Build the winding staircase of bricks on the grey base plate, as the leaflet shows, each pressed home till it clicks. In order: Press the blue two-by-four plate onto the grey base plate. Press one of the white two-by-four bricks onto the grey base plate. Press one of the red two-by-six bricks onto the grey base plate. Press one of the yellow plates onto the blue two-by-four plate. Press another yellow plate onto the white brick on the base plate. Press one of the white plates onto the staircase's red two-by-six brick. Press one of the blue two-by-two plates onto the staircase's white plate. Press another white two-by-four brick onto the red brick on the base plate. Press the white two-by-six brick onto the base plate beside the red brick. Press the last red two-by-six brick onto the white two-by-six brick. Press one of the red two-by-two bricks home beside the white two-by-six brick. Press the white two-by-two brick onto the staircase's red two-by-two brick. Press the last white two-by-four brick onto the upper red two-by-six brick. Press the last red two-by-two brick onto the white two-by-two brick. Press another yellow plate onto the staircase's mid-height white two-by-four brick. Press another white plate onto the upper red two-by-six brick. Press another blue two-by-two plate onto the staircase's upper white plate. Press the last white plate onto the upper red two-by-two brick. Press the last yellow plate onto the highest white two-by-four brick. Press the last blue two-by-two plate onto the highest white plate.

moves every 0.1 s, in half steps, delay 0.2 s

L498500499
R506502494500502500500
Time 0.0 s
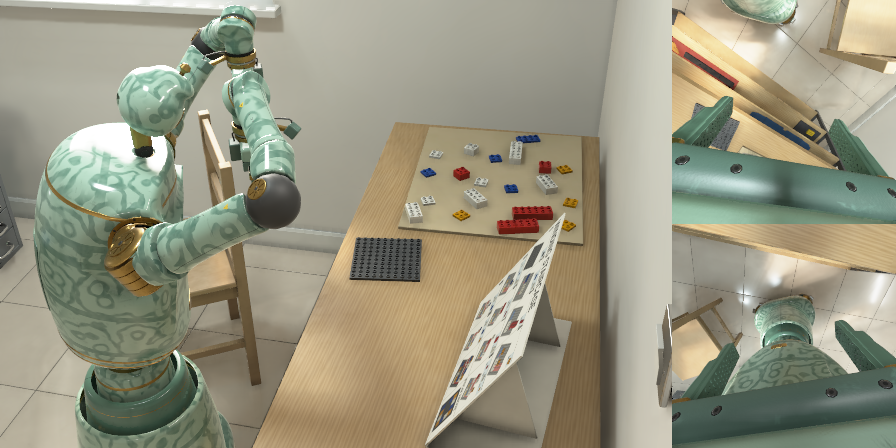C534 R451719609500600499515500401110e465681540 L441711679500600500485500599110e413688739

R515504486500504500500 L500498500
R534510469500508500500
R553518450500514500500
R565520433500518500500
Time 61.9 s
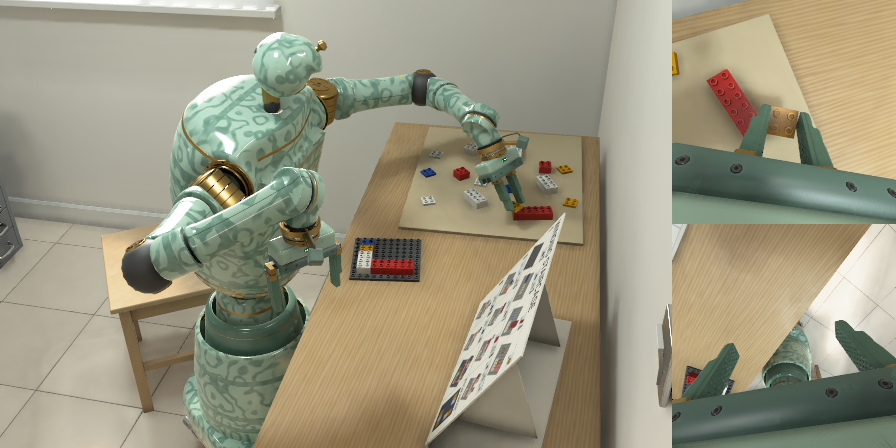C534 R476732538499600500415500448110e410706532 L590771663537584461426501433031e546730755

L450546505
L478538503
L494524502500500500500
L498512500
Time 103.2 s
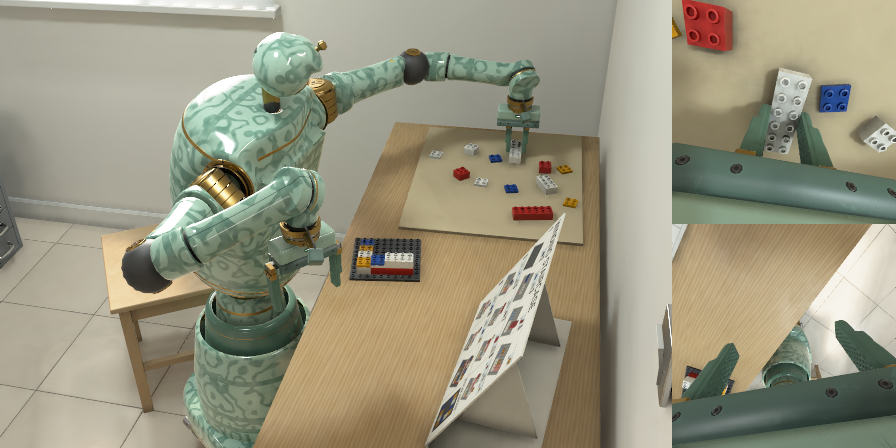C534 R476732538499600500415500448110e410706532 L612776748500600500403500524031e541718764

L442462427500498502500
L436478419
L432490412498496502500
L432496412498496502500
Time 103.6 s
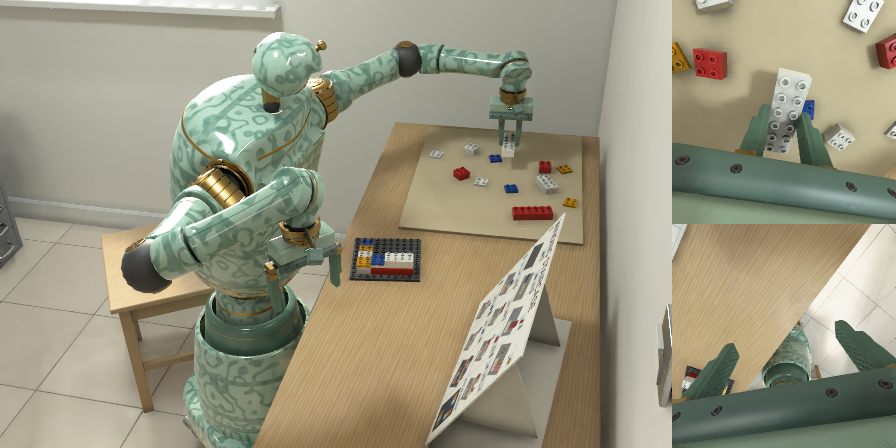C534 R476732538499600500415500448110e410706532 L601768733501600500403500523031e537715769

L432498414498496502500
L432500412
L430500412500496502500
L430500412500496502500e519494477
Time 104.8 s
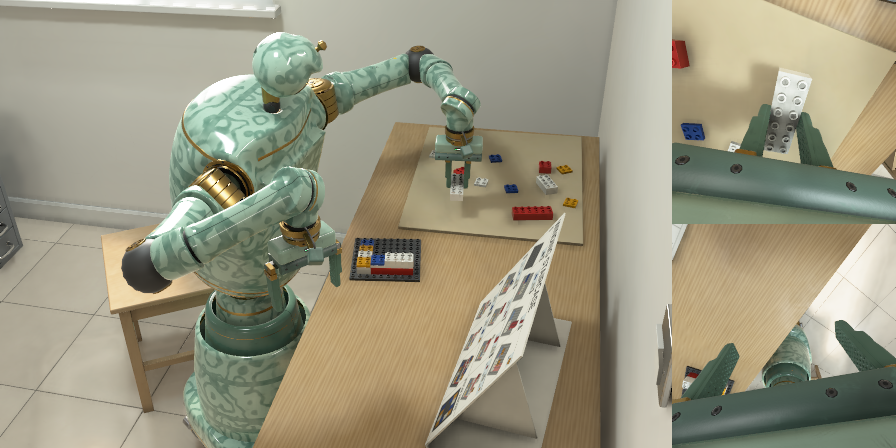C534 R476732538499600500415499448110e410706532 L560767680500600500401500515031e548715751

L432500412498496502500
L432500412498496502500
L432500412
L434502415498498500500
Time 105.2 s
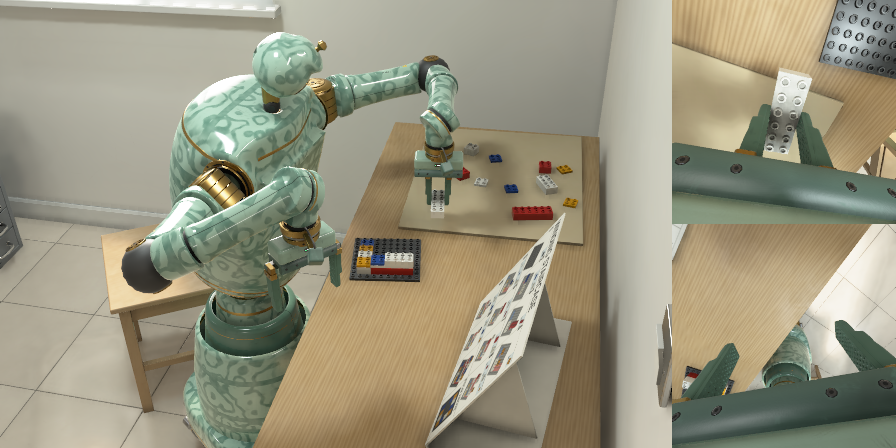C534 R476732538499600500415499448110e410706532 L544767660499600499401500513031e555716733

L436504417498498500500
L448506429
L462508450
L477508473
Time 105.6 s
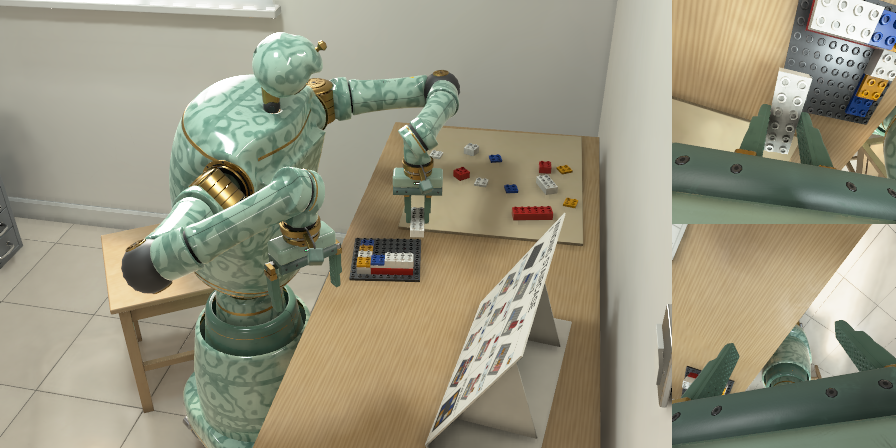C534 R476732537499600500415500448110e410706532 L531768643500600499401500512031e556717712

hold
hold
hold
L500502500
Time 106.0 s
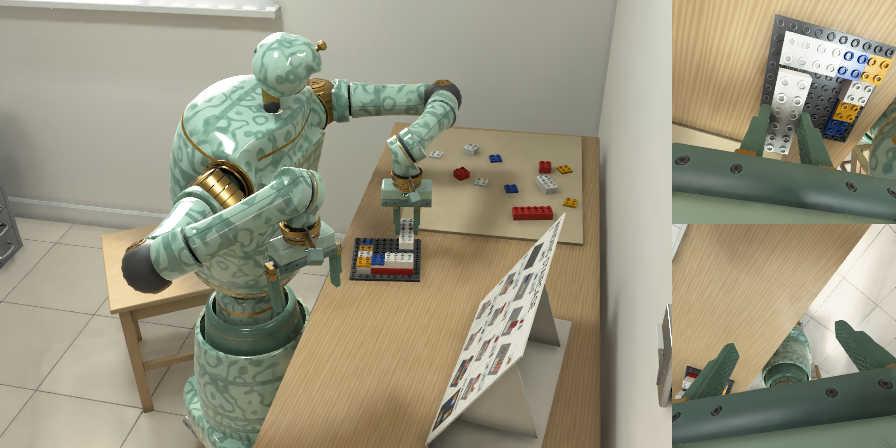C534 R476732538499600500415500448110e410706532 L528769639499600499401499511031e556718708

L498504498
L498504498
L500506498
L500514500
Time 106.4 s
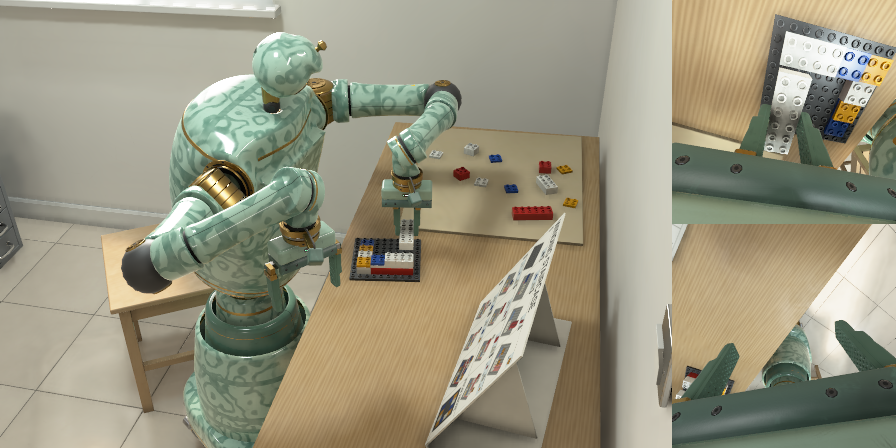C534 R476732538499600500415500448110e410706532 L528770639499600499401499511031e556718708

L498522500
L498526498
L498526498
L500528500
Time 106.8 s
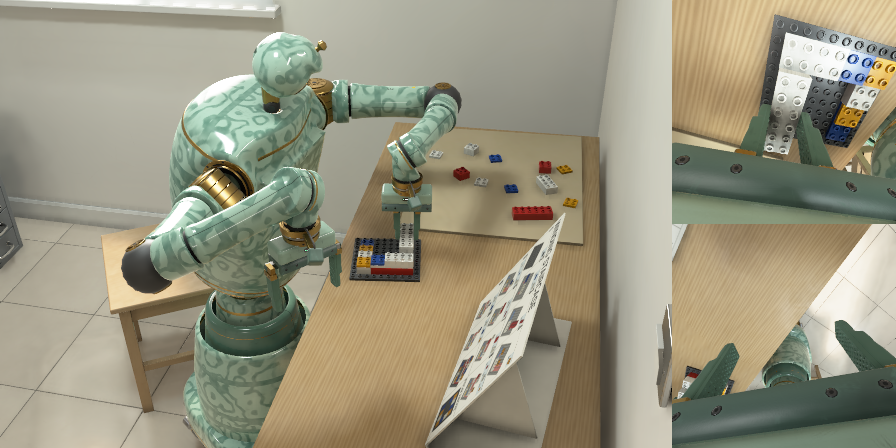C534 R476732538499600500415500448110e410706532 L528774639499600499401499512031e556721708

L500528500
L500518500
L498508500
L498504500
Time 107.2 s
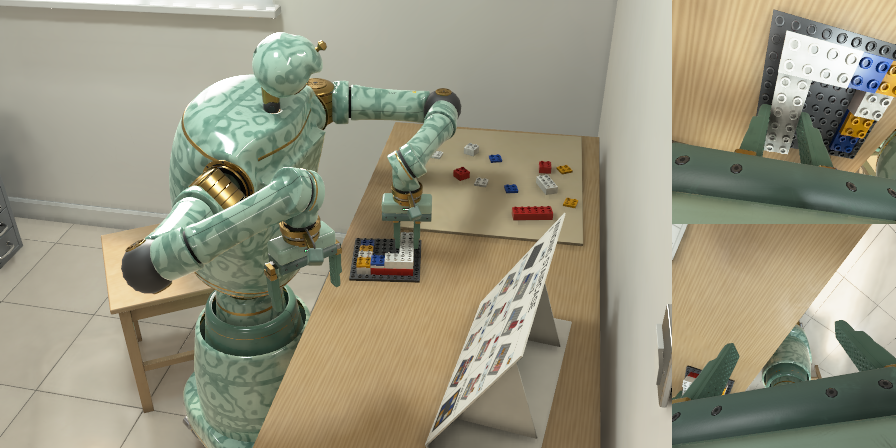C534 R476732538499600500415500448110e410706532 L528780639499600499401499511031e556724708

L498506500
L500512502
L500516502
L500522502
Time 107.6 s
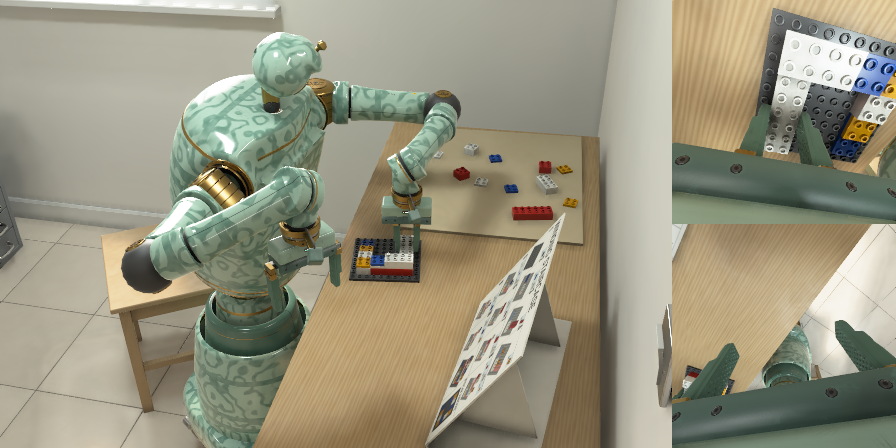C534 R476732538500600500415500448110e410706532 L528780638499600498401500511031e556725707

L500524502
L500522502
hold
hold
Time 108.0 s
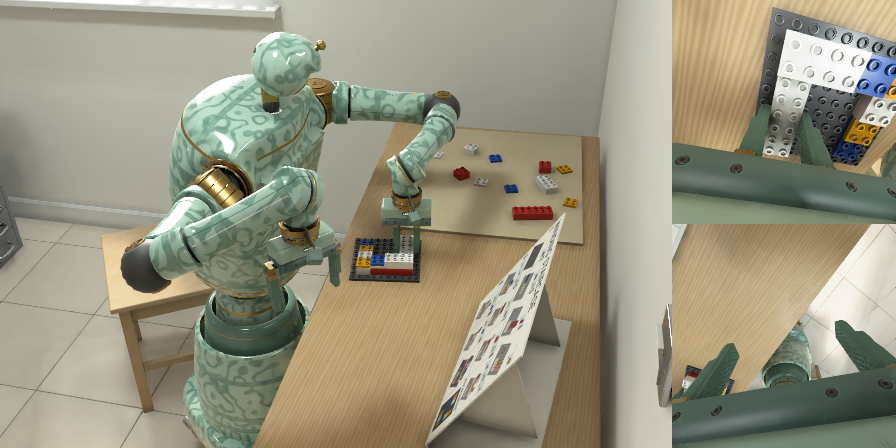C534 R476732538500600500415500448110e410706532 L528782638500600498401500511031e555726708

L498506502
L498500502500498500510
L498498502
hold
hold
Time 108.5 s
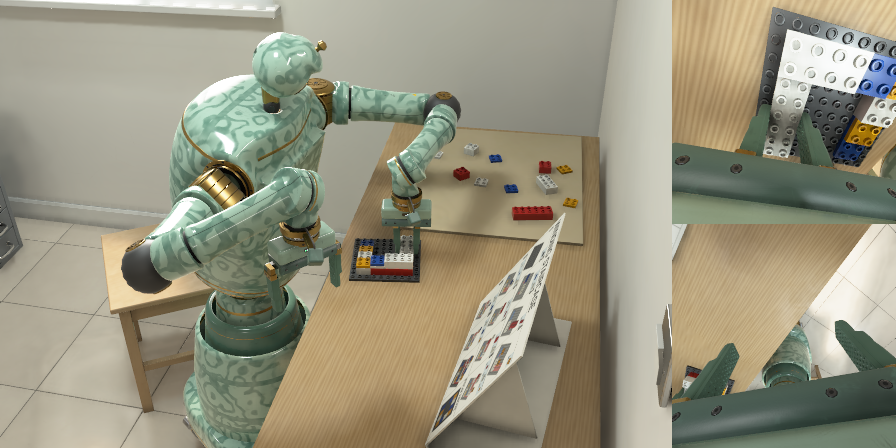C534 R476732538499600500415500448110e410706532 L528782638500600498401500511041e556726708

L500496500
L500490500
L500480500
L500476500
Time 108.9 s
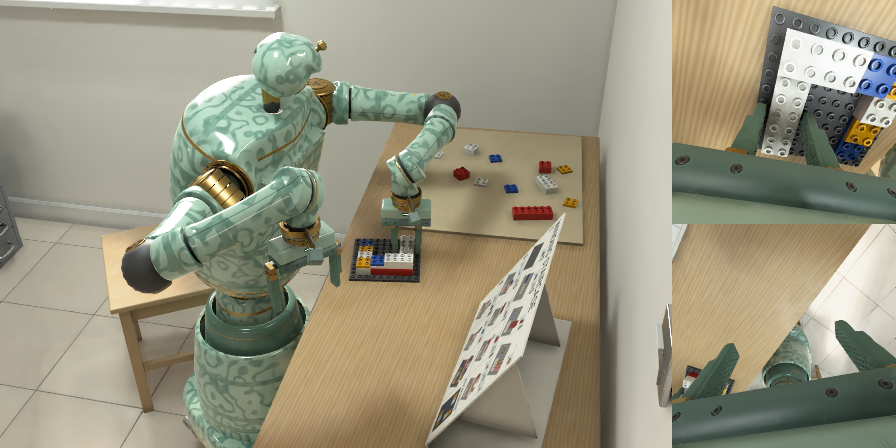C534 R476732538500600500415500448110e410706532 L528781638500600498401500511041e556725708

L500478500
L500486500
hold
hold
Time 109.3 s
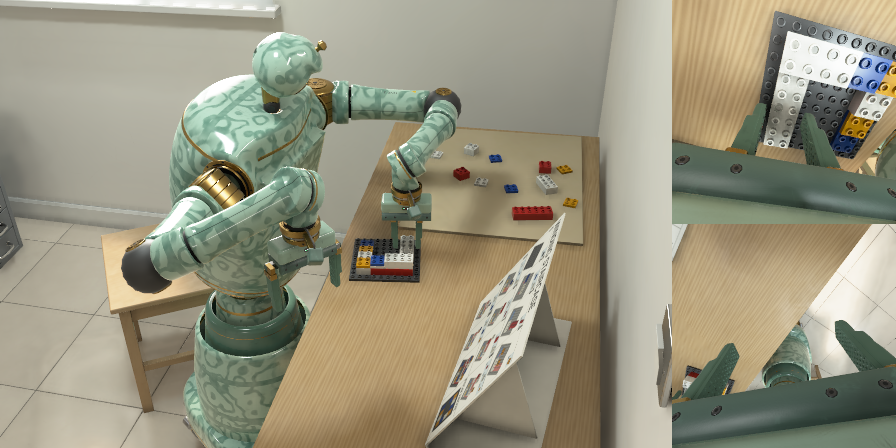C534 R476732538500600500415500448110e410706532 L528777638500600498401500511041e556722708

L500500500500500502460
hold
hold
hold
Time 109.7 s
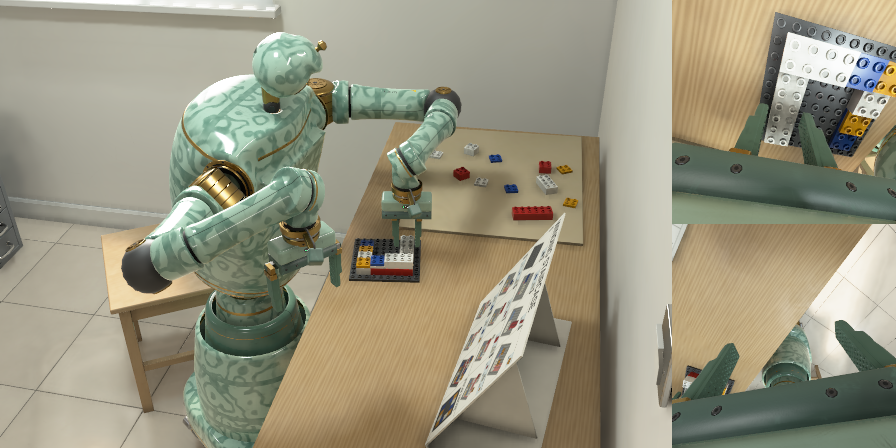C534 R476732538499600500415500448110e410706532 L528777638499600498401499511000e556722708

hold
L500504502
L500508502
L498514500
L498516500
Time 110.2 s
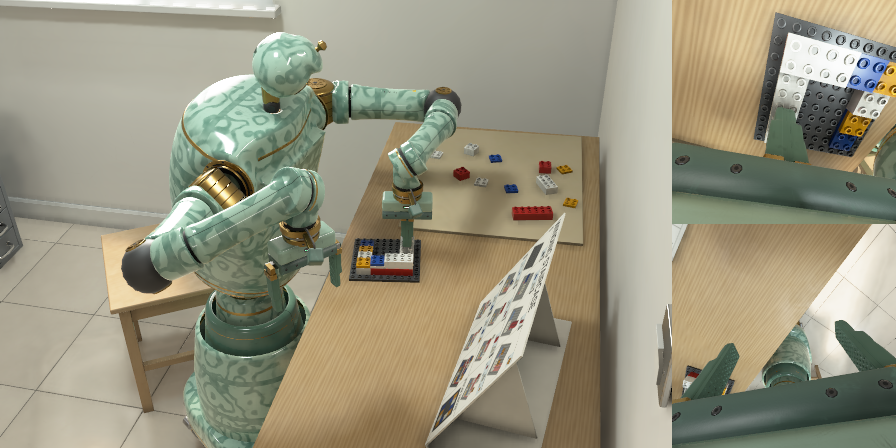C534 R476732538500600500415500448110e410706532 L528778638499600498401499511000e556723708

L498524500502502500500
L498530500
L498534500
L498534500
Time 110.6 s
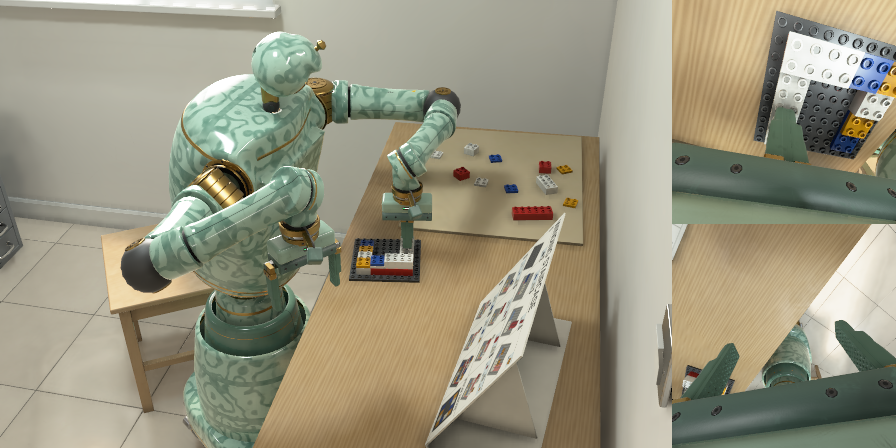C534 R476731538500600500415500448110e410706532 L528779638500600499401500511000e556723707

L498536500
hold
hold
L498512500
L500492500
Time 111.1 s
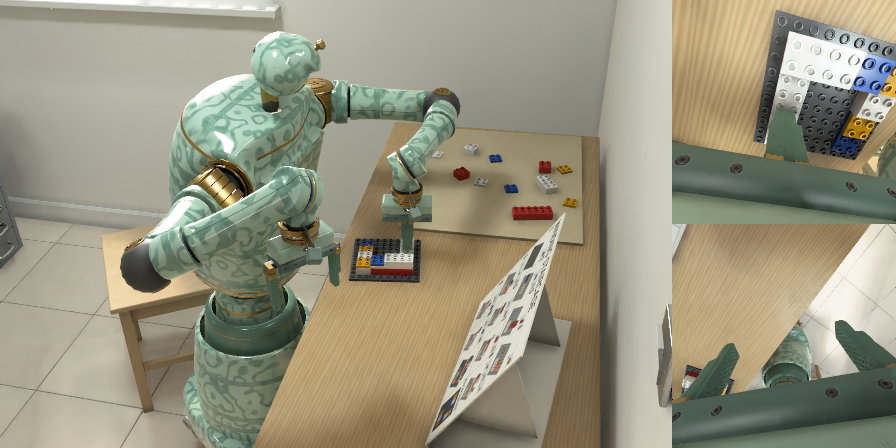C534 R476732538500600500415500448110e410706532 L528779638500600499401500511000e556723707

L506480504498500500500
L517474511498498500500
L539480520500488500500
L561486525500476500540
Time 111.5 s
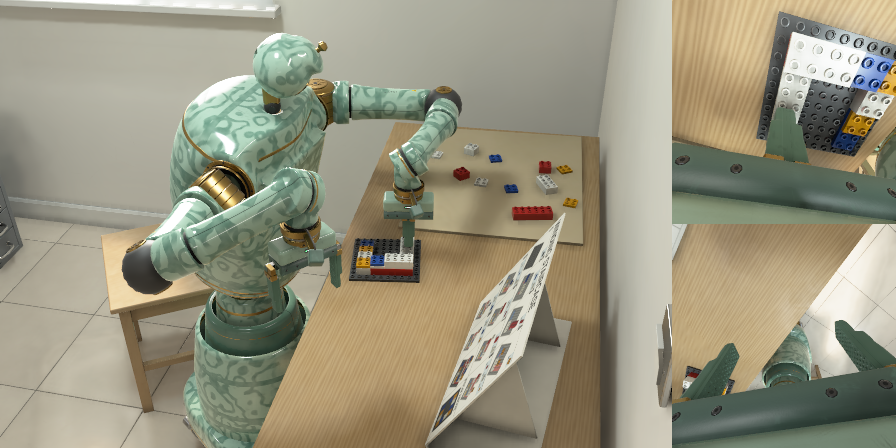C534 R476731538500600500415500448110e410706532 L531775640499600499400499510000e556721709

L565492527500468500540
L559494527500464500538
L555496525500462500500
L555498523500462500500
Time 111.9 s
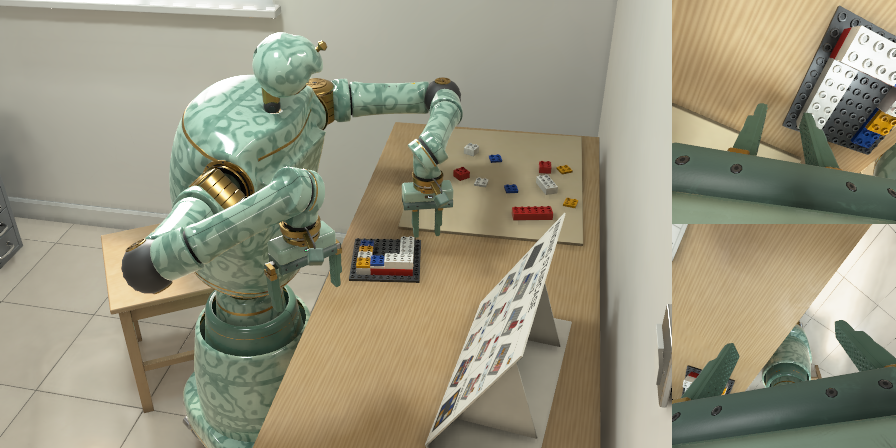C534 R476731538500600500415500448110e410706532 L543774645499600499401499489046e556720718

L553500523502462500500
L553500525502464500500
L553500525500462498500
L553500525500462498500
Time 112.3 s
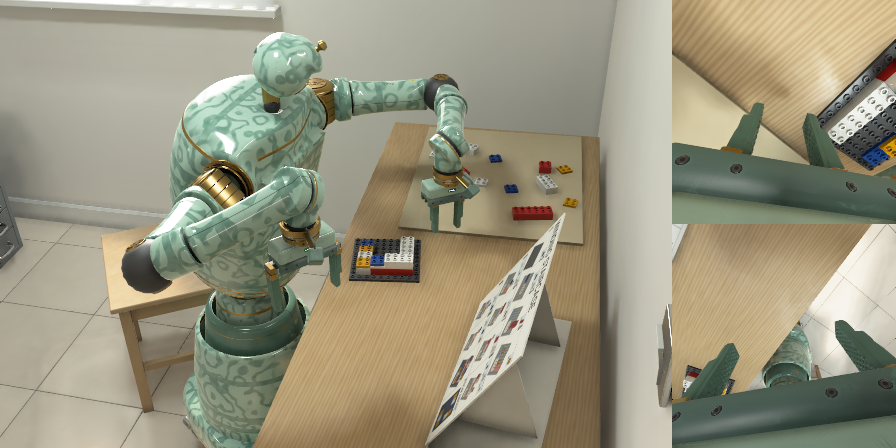C534 R476732538500600500415500448110e410706532 L555773649499600499408499462046e556720723

L555498525500464500500
L555498523500464500500
L555500523500462498500
L553500523502462498500
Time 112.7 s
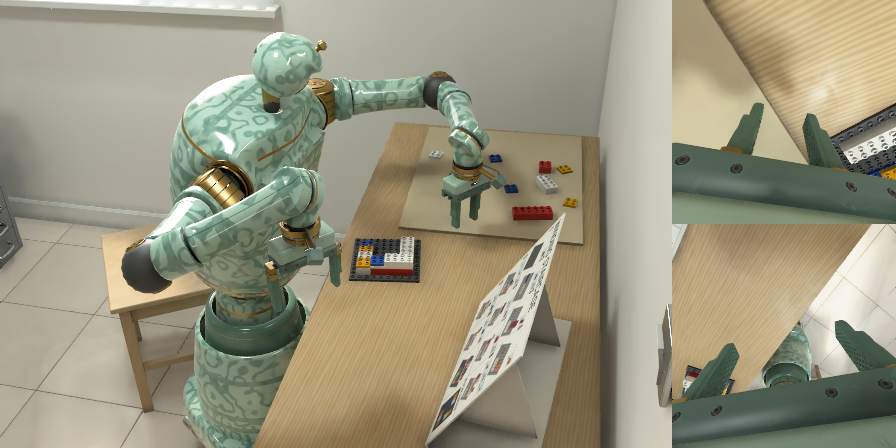C534 R476732538500600500415500448110e410706532 L568773655499600499424499435046e556721728

L553498525502462500500
L553498525500464500500
L555500525500464498500
L555500523500462498500
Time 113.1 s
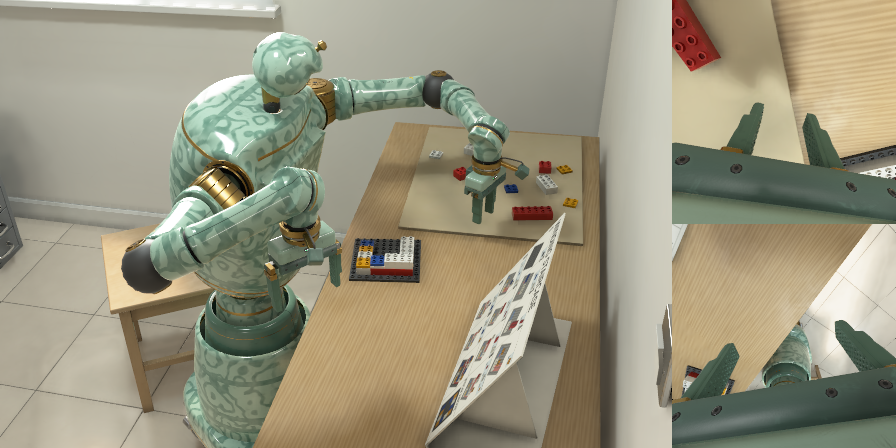C534 R476732538500600500415500448110e410706532 L580773660499600499445499417046e555721729

L555500523500462498500
L553500523500462498500
L553500525500462500500
L555500525500464500500
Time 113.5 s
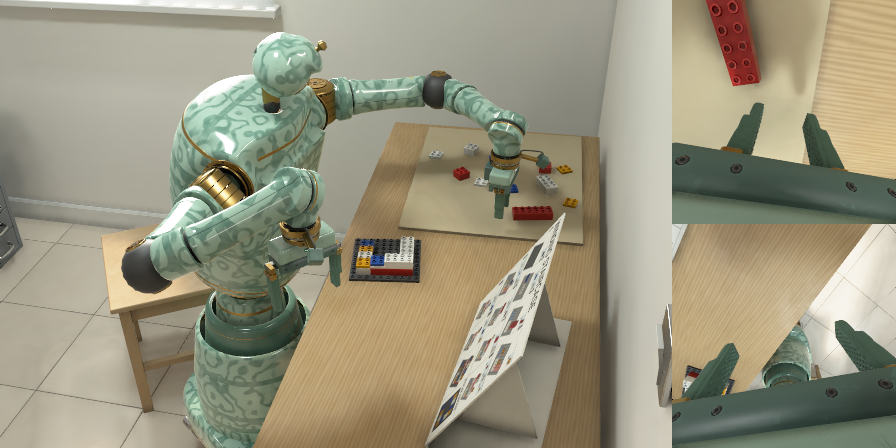C534 R476732538500600500415500448110e410706532 L590774664500600499467499406046e555721729

L563502527502466498500
L567504527502470498500
L555506523500482498500
L539508518500492498500
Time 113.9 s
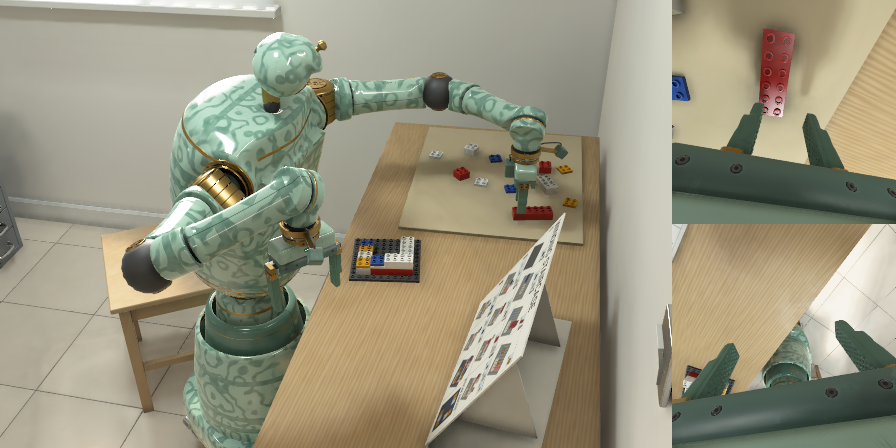C534 R476732538500600500415500448110e410706532 L605775671499600500494500400046e556721725

L520504509
hold
L500498500
hold
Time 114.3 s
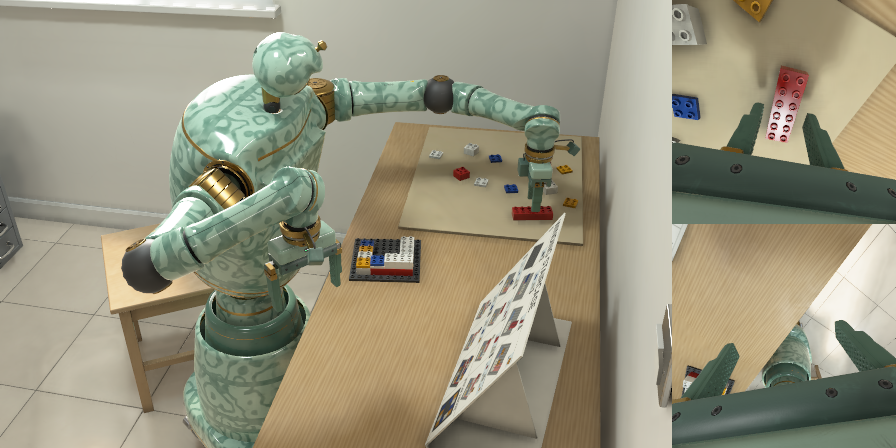C534 R476732538500600500415500448110e410706532 L609775672500600500495500400046e556721723

hold
L498504500
L496510500
L496520500
L498524500
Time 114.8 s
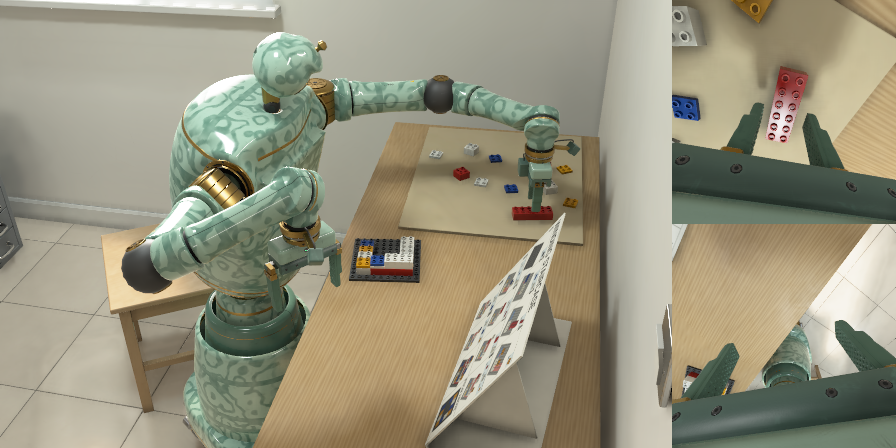C534 R476732538500600500415500448110e410706532 L609777672500600500495500400046e556722723

L500520500
L500514500
hold
hold
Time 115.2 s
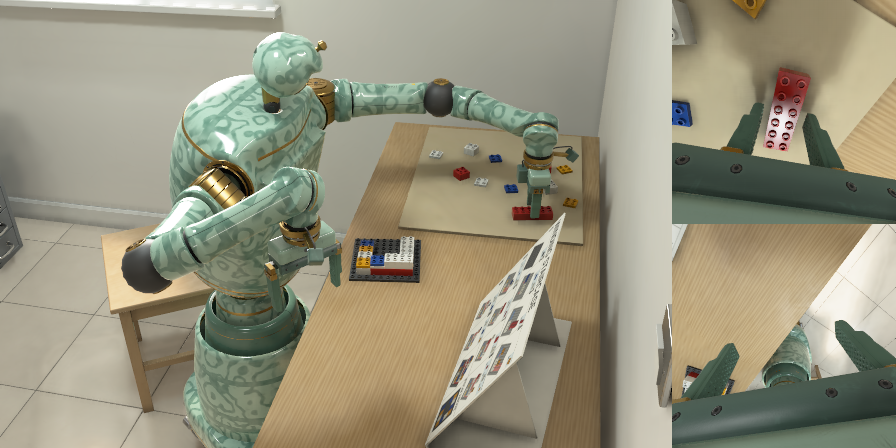C534 R476732538499600500415500448110e410706532 L609781672500600500495500400046e556724723

hold
L498500500500500500474
hold
hold
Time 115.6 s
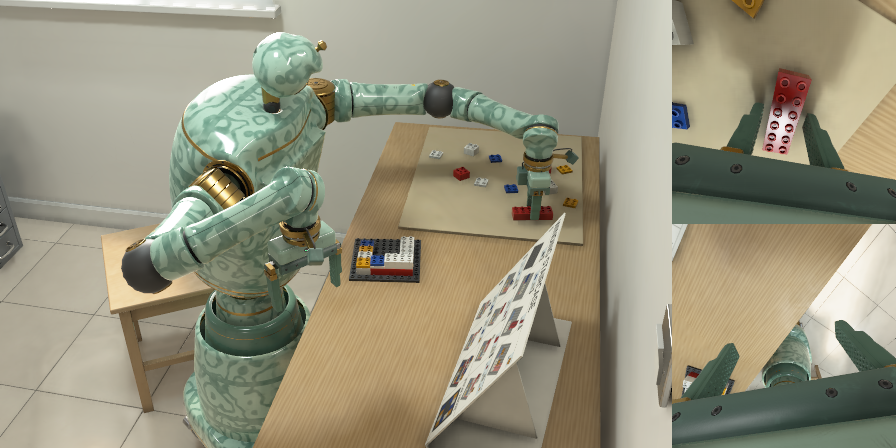C534 R476732538500600500415500448110e410706532 L608781672500600500495500400045e556725723

L500498500
L498488500
L496472500
L478456493500504500500e499486512
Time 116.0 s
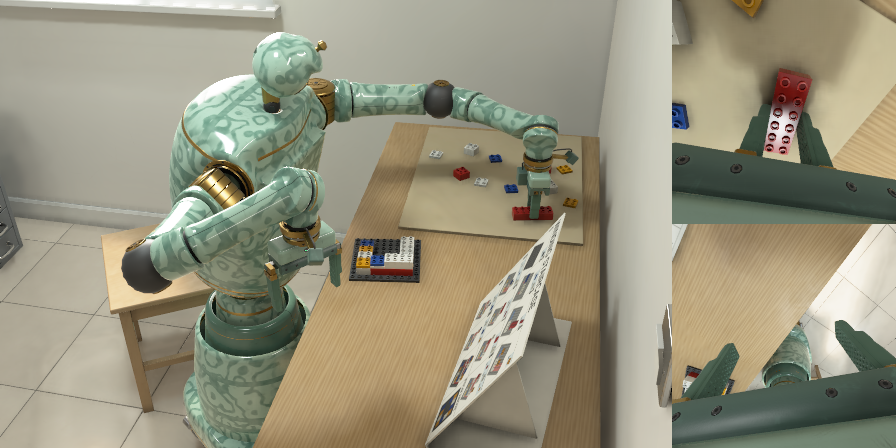C534 R476732538499600500415500448110e410706532 L608780672500600500495500400031e556724723

L453446482500512500500
L437448475500522500500
L435464475500532502500
L439482477500536502500
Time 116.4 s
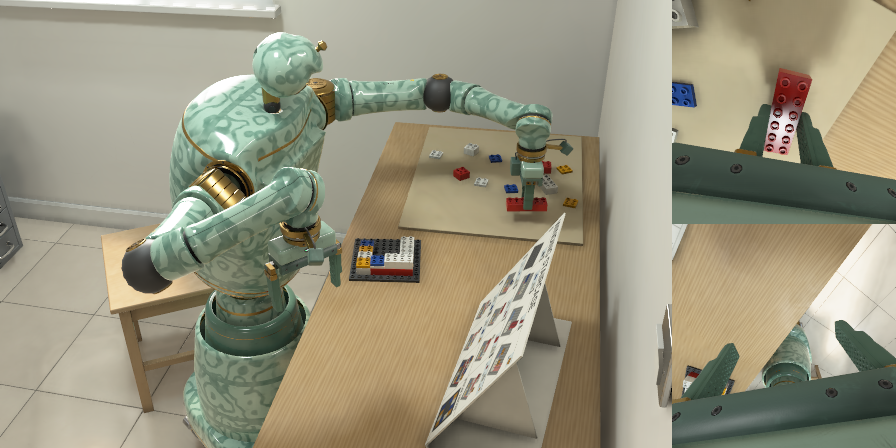C534 R476732538499600500415500448110e410706532 L600771668501600500486500401031e556720727

L441492477500538502500
L441494477500540502500
L443496477500540502500
L443498477500538502500
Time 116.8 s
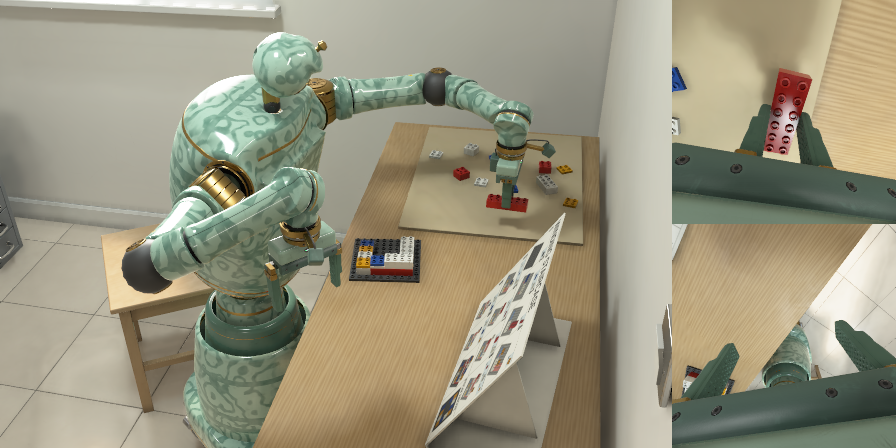C534 R476732538499600500415500448110e410706532 L588768663500600500460500409031e555719729

L443498477500538502500
L443498477498538500500
L443500477498538500500
L443500477500538502500
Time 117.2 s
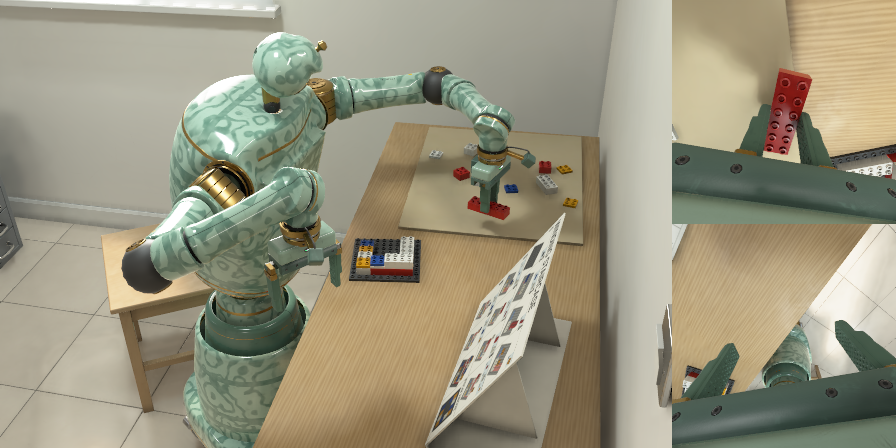C534 R476732538499600500415500448110e410706532 L574768658501600499433500426031e555718729

L443500477500538502500
L443498477500538500500
L443498477500538500500
L443498477500540502500
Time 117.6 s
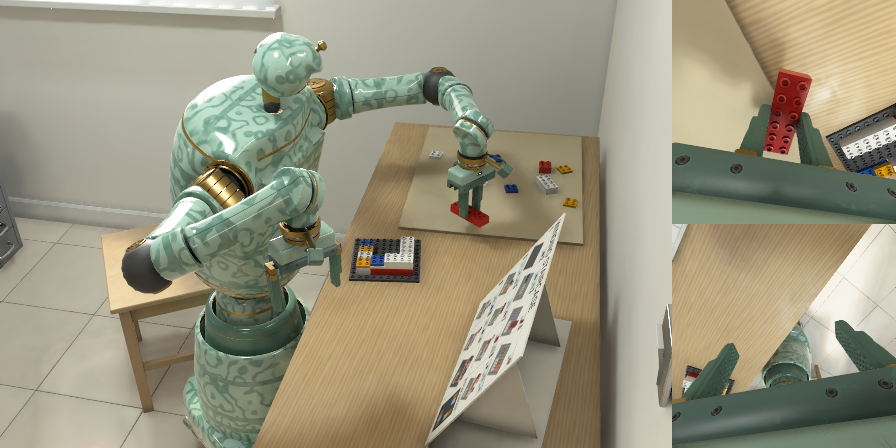C534 R476732538499600500415500448110e410706532 L564768653500600499417500445031e556718727

L443500477500540502500
L443500477500538500500
L443500477500538500500
L445500475498538502500
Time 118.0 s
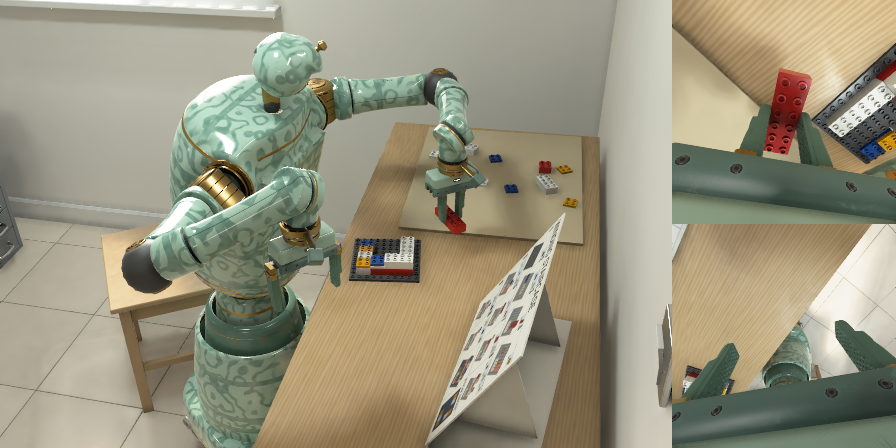C534 R476732538499600500415500448110e410706532 L551768649500600500404500471031e556717722

L445500475498538502500
L439500477500536500500
L431502472500534500500
L435506473500528500500
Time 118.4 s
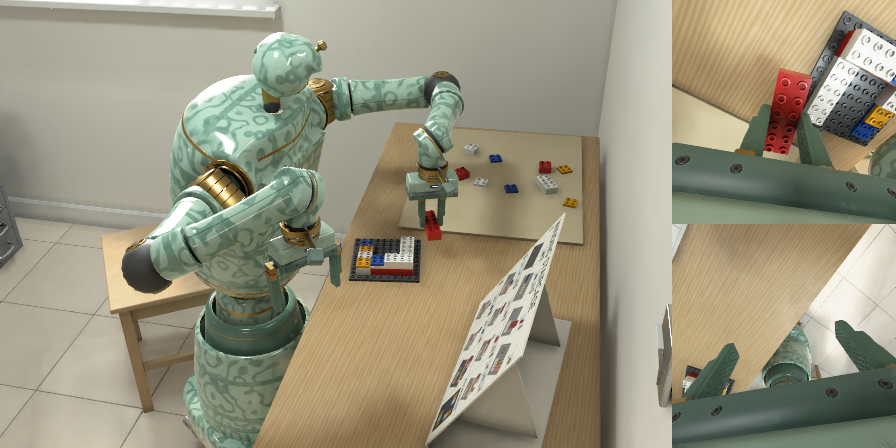C534 R476732538499600500415500448110e410706532 L539768643500600499400499499031e556716715

L451508479
L469508488498504500500
L486504495
hold
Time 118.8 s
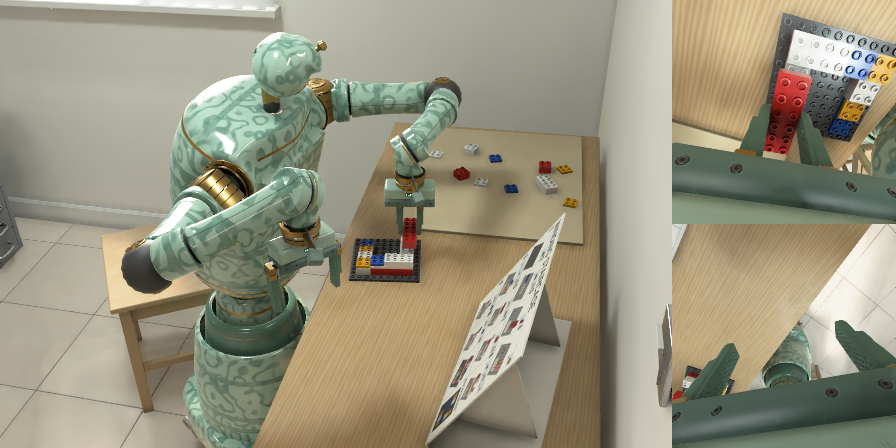C534 R476732537499600500415500448110e410706532 L528770639500600499401500511031e556717708

hold
L498502500
L496508500
L496516500
L498522500
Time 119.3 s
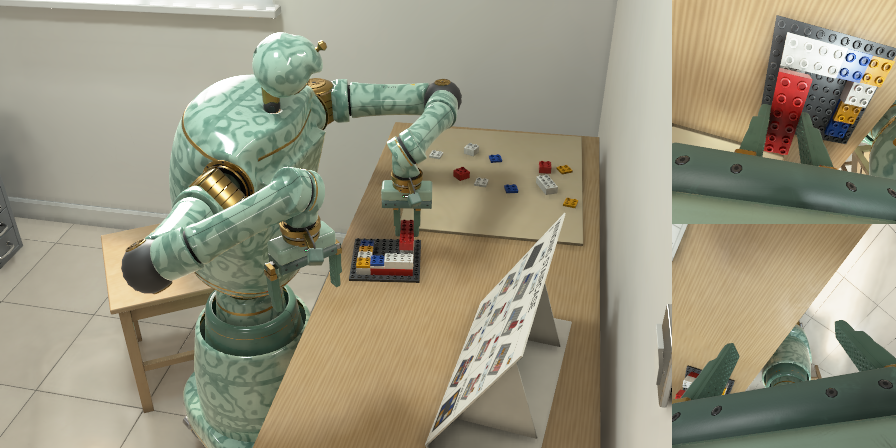C534 R476732538500600500415500448110e410706532 L528770638500600499401500512031e556718707

L500520500
L500514498
L500508498
L500506500
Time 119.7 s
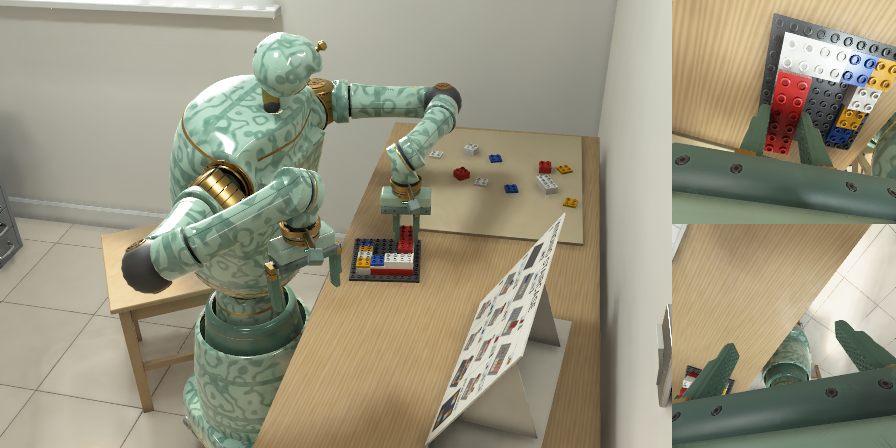C534 R476732538499600500415500448110e410706532 L528774638500600499401500512031e556720707

L500506502e500512502
L498506502
L498510500
L498518500
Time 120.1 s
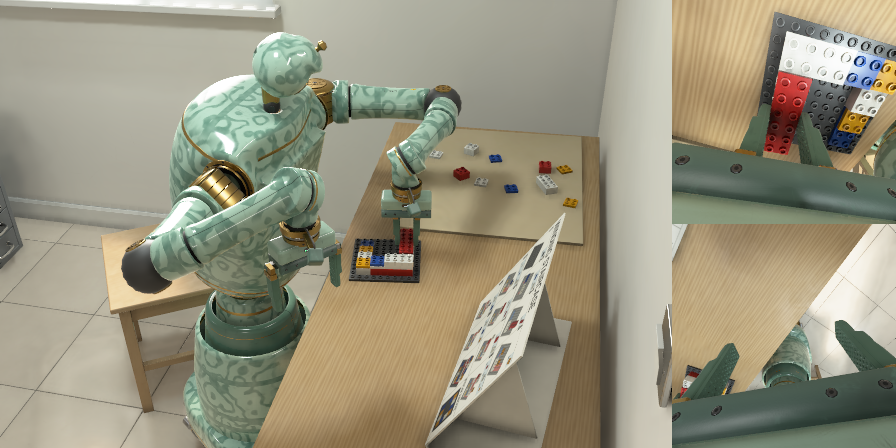C534 R476732538500600500415500448110e410706532 L528776638500600499401500512031e556722707

L498522500
L498522502
L500522502
hold
